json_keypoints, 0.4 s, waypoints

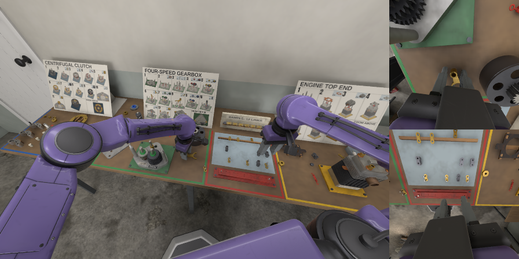R 352 -367 161, 0 0 -100, -21 -98 1, 34. L 501 -72 19, 0 0 -100, 78 -63 0, 32. Base. Camera 126 -20 633, 64 -16 -75, -24 -97 0
{"right": {"points": [352.7, -366.9, 281.4, 358.1, -341.1, 161.3, 346.8, -393.8, 161.6]}, "left": {"points": [500.4, -72.0, 139.2, 520.8, -88.1, 19.2, 480.3, -55.1, 19.2]}, "base": [0.0, 0.0, 0.000]}

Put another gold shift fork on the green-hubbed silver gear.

{"right": {"points": [352.9, -366.8, 281.5, 358.2, -341.1, 161.3, 346.9, -393.7, 161.6]}, "left": {"points": [500.4, -72.0, 139.2, 508.3, -78.0, 19.1, 492.6, -65.3, 19.2]}}
